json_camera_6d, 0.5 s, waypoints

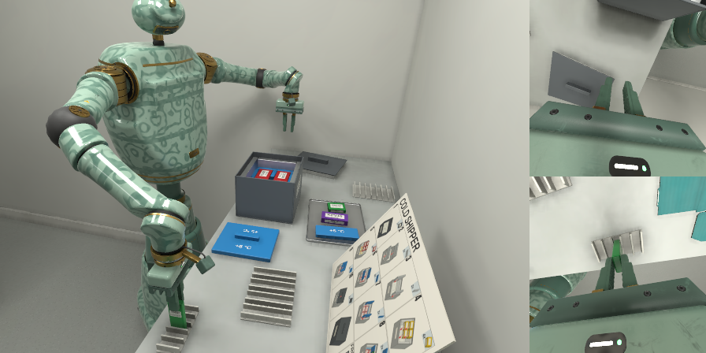R -191 270 690, -3 90 44, -18 42 -89, 14. L 102 -205 1363, -3 90 44, -97 -13 20, 21. Base. Camera 1498, 2 -90 -44
{"right": {"position": [-0.191, 0.270, 0.690], "rotation": [0.983, 0.102, -0.153, -0.182, 0.425, -0.887], "gripper": 0.014}, "left": {"position": [0.102, -0.205, 1.363], "rotation": [-0.238, 0.418, -0.877, -0.971, -0.132, 0.200], "gripper": 0.021}, "base": [0.000, 0.000, 0.000]}

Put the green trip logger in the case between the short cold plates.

{"right": {"position": [-0.190, 0.245, 0.682], "rotation": [0.985, 0.099, -0.145, -0.173, 0.426, -0.888], "gripper": 0.011}, "left": {"position": [0.102, -0.205, 1.363], "rotation": [-0.238, 0.418, -0.877, -0.971, -0.132, 0.200], "gripper": 0.021}, "base": [0.000, 0.000, 0.000]}
